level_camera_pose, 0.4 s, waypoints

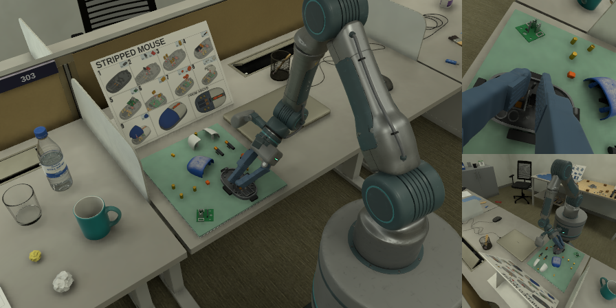R -16 943 890, -65 61 -44, -61 -8 79, 13. Base. Camera 981, -2 69 73, 100 3 0
R496736472435561456439492579013 B500500500

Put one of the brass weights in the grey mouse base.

R495734473435561456439492579013 B500501500
